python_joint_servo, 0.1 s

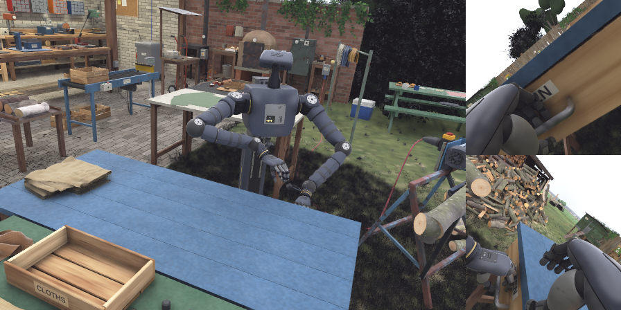R joints 71 52 -103 133 -3 -52 83, 460 -70 889, 37 21 -90, 77 48 43, 56, tips 15 11 125, 21 82 126, 4 83 125, -12 83 122, -27 85 109. L joints 50 29 -103 83 123 32 -56, 544 -3 704, 46 -36 -81, -64 50 -59, 23, tips 14 -23 123, 22 -64 125, 3 -56 123, -13 -62 121, -28 -67 110. Torso joints 671. Base. Camera 1847 -768 1621, -88 28 -38, 27 96 9
right.servo_j([1.231, 0.914, -1.802, 2.318, -0.050, -0.916, 1.454])
right.gripper.move(0.056)
right.move_thumb(0.015, 0.011, 0.125)
right.move_index(0.021, 0.082, 0.126)
right.move_middle(0.004, 0.083, 0.125)
right.move_ring(-0.012, 0.083, 0.122)
right.move_little(-0.027, 0.085, 0.109)
left.servo_j([0.872, 0.500, -1.794, 1.457, 2.152, 0.560, -0.985])
left.gripper.move(0.023)
left.move_thumb(0.014, -0.023, 0.123)
left.move_index(0.022, -0.064, 0.125)
left.move_middle(0.003, -0.056, 0.123)
left.move_ring(-0.013, -0.062, 0.121)
left.move_little(-0.028, -0.067, 0.110)
torso.move(0.671)
base.move(0.000, 0.000, 0.000)

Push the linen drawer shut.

right.servo_j([1.230, 0.923, -1.802, 2.316, -0.052, -0.905, 1.455])
right.move_thumb(0.016, 0.011, 0.124)
right.move_middle(0.004, 0.082, 0.125)
left.servo_j([0.886, 0.486, -1.794, 1.448, 2.176, 0.551, -1.001])
left.gripper.move(0.038)
left.move_thumb(0.014, -0.022, 0.124)
left.move_index(0.021, -0.073, 0.126)
left.move_middle(0.003, -0.077, 0.126)
left.move_ring(-0.012, -0.072, 0.121)
left.move_little(-0.027, -0.072, 0.109)
